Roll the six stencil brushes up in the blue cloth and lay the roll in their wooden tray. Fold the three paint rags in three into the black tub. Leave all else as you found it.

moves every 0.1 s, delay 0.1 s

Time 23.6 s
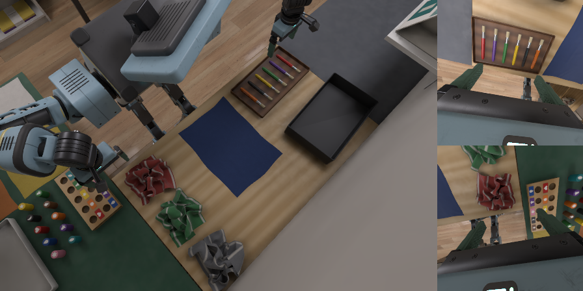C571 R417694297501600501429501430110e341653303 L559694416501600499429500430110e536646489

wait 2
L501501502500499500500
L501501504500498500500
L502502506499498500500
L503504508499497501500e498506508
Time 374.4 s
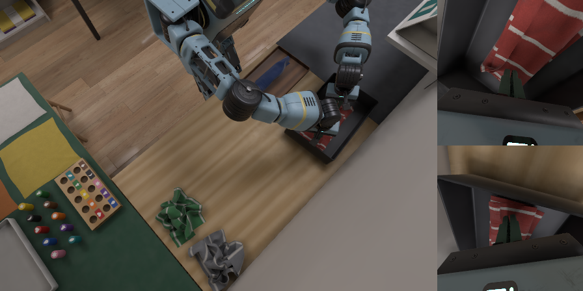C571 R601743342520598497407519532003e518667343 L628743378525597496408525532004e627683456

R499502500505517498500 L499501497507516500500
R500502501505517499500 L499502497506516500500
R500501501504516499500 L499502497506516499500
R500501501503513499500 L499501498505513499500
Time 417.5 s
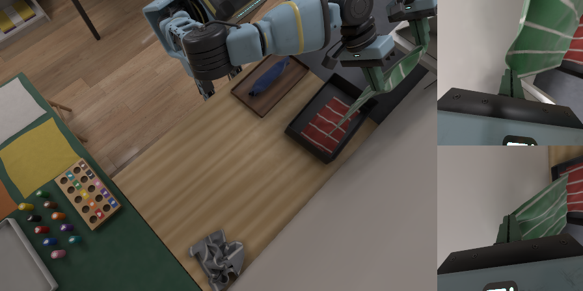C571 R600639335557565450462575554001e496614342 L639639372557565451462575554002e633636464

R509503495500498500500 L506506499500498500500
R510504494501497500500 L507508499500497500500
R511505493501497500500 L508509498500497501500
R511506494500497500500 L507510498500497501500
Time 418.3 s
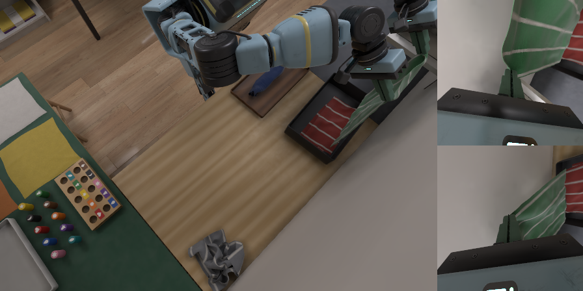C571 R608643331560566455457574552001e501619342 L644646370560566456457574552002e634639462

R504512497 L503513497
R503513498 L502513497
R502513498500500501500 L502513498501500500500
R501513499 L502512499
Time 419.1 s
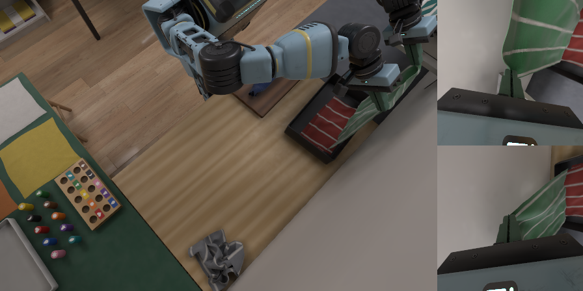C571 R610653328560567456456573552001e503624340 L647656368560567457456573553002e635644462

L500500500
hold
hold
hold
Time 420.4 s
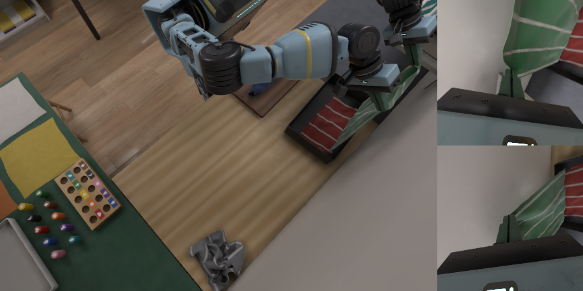C571 R610653328560567456456573552001e503624340 L647656368559568457456572553002e635644462

hold
hold
hold
R499503500 L499503500
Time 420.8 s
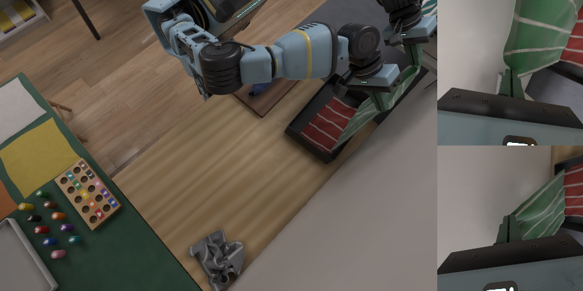C571 R610653328560567456456573552001e503624340 L647656368559568457456572553002e635644462

R499506501 L498507501
R498509502 L498510502
R497511503 L498511503
R496512503 L496512504
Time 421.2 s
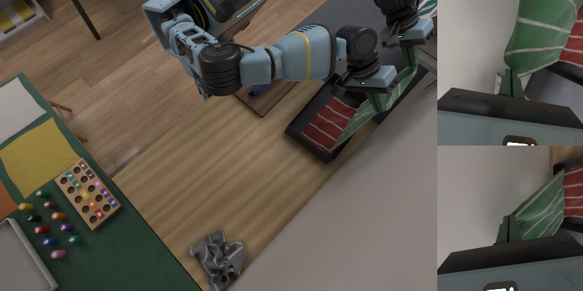C571 R610655329560568456456573552001e502624339 L646659369559568457456573553002e635646462

R495511505501499500500 L495511505
R494509506 L493509506e502501505
R492507507500500500500 L492507507
R491506508e493496499 L492506508
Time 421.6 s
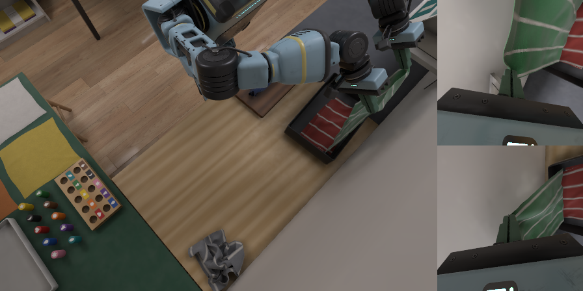C571 R608660330560568457455572553001e500626337 L644663371560568457456573553002e637648464

R491506508 L492507508
R492506508 L491506508
R492506507 L491506508
R491506507 L492507508
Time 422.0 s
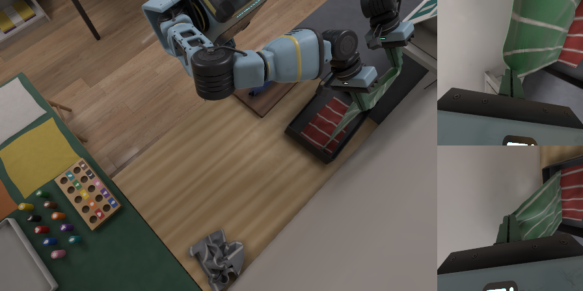C571 R604663334560568457455572552001e498625337 L640666374560568457456573553002e637649466

R492507508 L492508507
R492508508 L492508507501499501500
R492508507 L492508507
R492508506501500501500 L492508507
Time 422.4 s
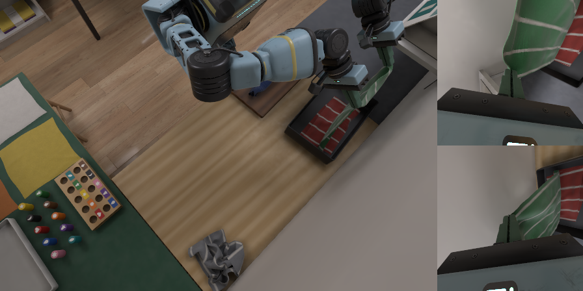C571 R600666338560568457455572553001e496625336 L636670378559568457455572553002e638650468

R493509507 L493509507
R493509507 L493509507
R493509507 L492509507
R492509507 L492509507501500501500
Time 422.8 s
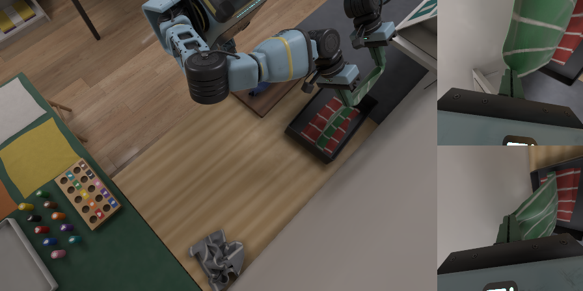C571 R597670340559569458455572553001e494626335 L633673380559569458455572553002e639652469

R492509506 L493509507
R493509506501500501500e497499499 L493508506
R493509507e497499499 L493509506
R493508507e499500500 L493509507
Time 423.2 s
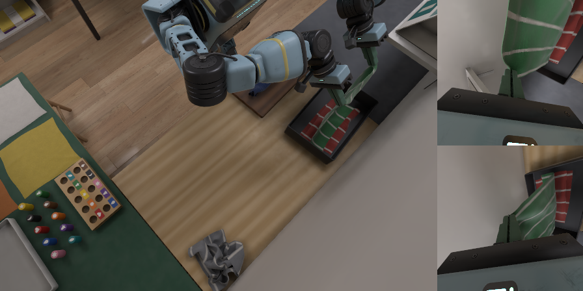C571 R593674343558569458454571554001e493626334 L630677384559569458454571553002e639654470

R493510506 L493510507501500501500e501502502
R493509506500499500500 L493509506e500500501
R493509506501499501500 L493509506
R494510506 L493511506501500501500
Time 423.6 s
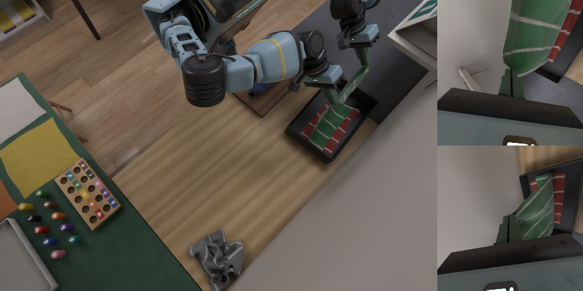C571 R590678346558570458454571554001e492627333 L627682387558570459454570554002e639655471

R494511505501500501500 L494511505
R496508504 L496508504
R497505503 L497506503
R498503502 L499503502500499501500
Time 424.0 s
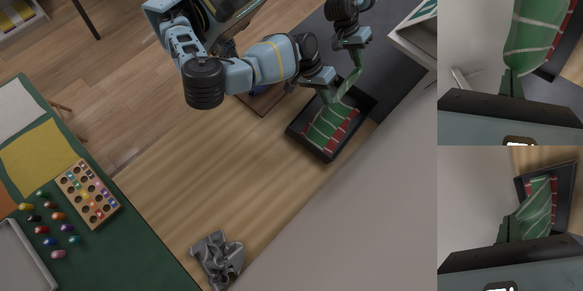C571 R588683348558571460453569554001e492628333 L624686389558571459453569555002e640657471

hold
L500500500500500500500
hold
hold
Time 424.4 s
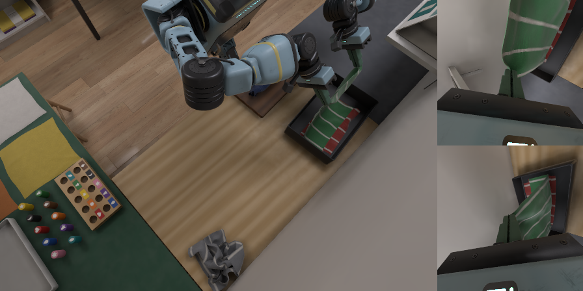C571 R587683349557571460453569554001e492629332 L624687389557571460452569554002e640657471

hold
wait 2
R502501498 L502501498
R505503496500500499500 L504502496500500499500
R507505494500500498500 L507504494500500498500
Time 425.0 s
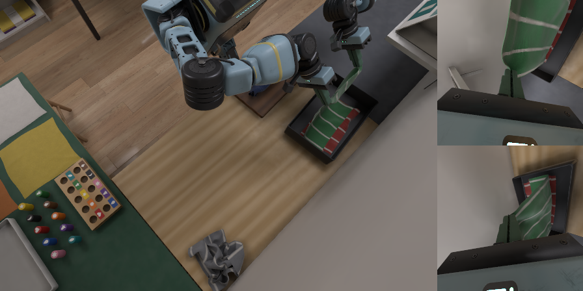C571 R587683349558571460453569554001e492629332 L624687389557571460452569554002e640658471

R508506493500501498500 L508506492500500497500
R508506492499501498500 L508507492499501498500
R508506493499500497500 L508506492499501498500
R508507493 L508507493500500498500
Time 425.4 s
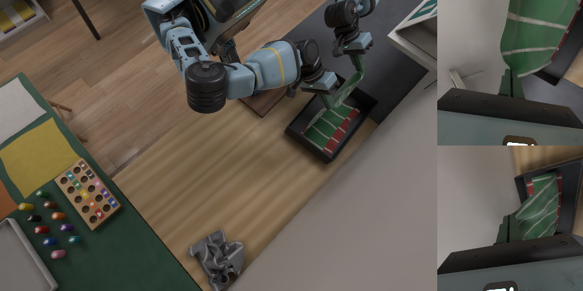C571 R591686346559569459455571555001e493632332 L627689386559569459455571554002e639659470

R508507492500500498500 L508508493500500497500
R508508493500500498500 L508508493
R507509494 L507508493
R507509494e505503501 L507509494
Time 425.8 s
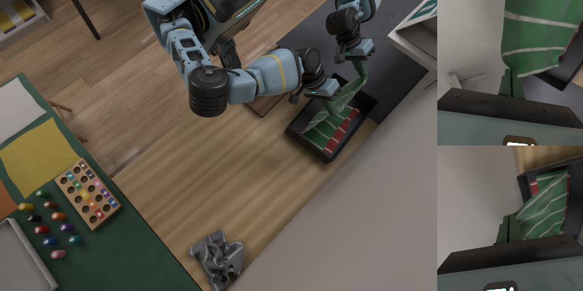C571 R594689342561567459457572554001e495635331 L631693383562567459457572555002e639661469

R507510494 L506510494
R507509495501500499500 L506510495
R506509495 L506509494501500499500e499500498
R506510494501500500500 L506509494
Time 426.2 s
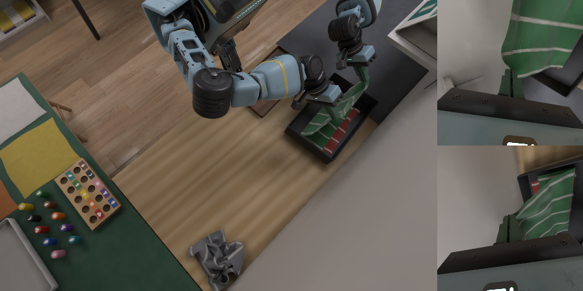C571 R597693340562567459458572555001e497637331 L634697380562567459457572554002e639663469

R506510494 L506509494501500500500
R506511495501500501500 L506511495501500501500
R506509495502499501500 L506510495502500501500
R506510495502499501500 L506510494502500501500
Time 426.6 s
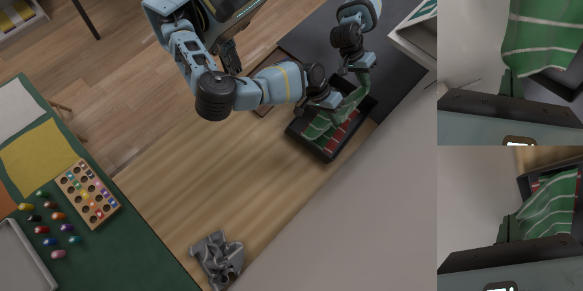C571 R600698337562568460457571556001e499640331 L637701377562568460457571556002e639664467

R506511494502500501500 L506510494502500501500
R506511495502500501500 L506510495502499501500
R505511495502500501500 L505511496502499501500
R504511496502499501500 L504511496501500502500
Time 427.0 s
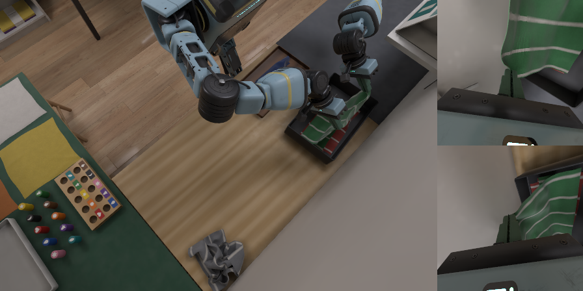C571 R603702335561570463456569558001e501643331 L639705375561570463456569558002e638666465

R504511496502499502500 L504512496501500502500
R505512496 L505512496502499502500
R504512497501500502500 L504512496
R503512497502500502500 L503512497502500502500
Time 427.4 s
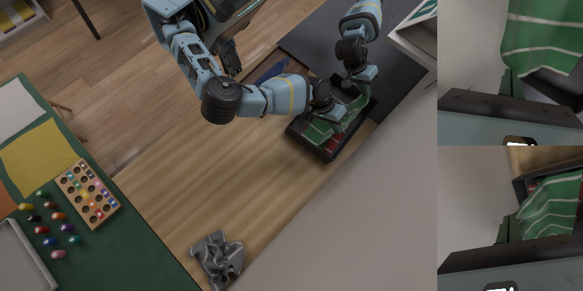C571 R605707333559573465454566559001e502646331 L641711373559573466453566559002e637668464

R502513498502499502500 L502513498502500502500
R501514498502499502500 L501513498502499502500
R501513499502499503500 L501512499502499502500
R501510499 L501509500502500502500
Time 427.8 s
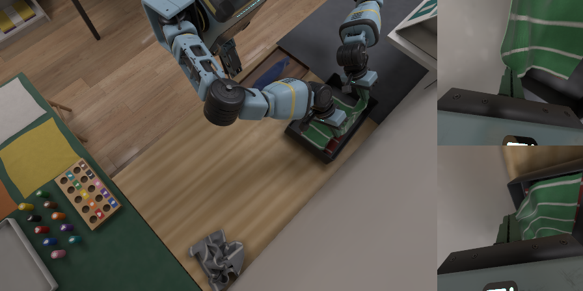C571 R606713332557575468451563561001e504650331 L642716372557575468451563561002e636671462

R500507501501500501500 L500507500501500502500
R500503500 L500504500
hold
R500500500
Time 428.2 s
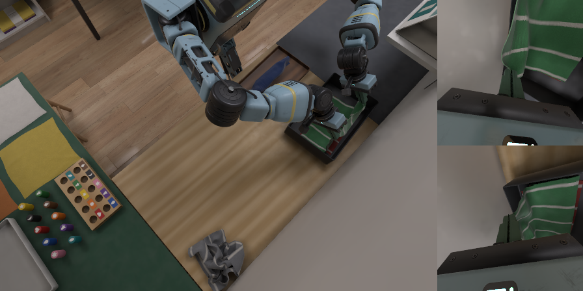C571 R606716332556577469450561562001e505651332 L643719372555577469450560562002e636672462

hold
hold
hold
hold
R498501502500500501500 L498501502
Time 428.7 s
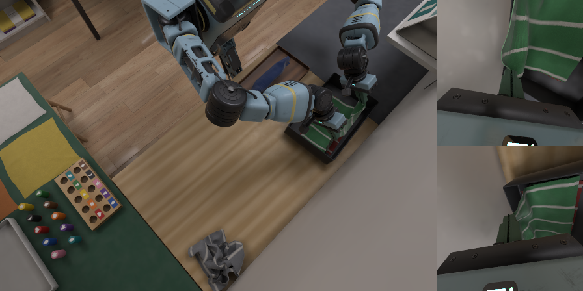C571 R606716332556577469450561562001e505651332 L643719372556577469450561562002e636672462

R496502504e501495501 L496502504500500501500
R493503506500500501500e499495500 L493504506e502499503
R492504508499499502500 L492504507499500502500
R491505508 L492505507
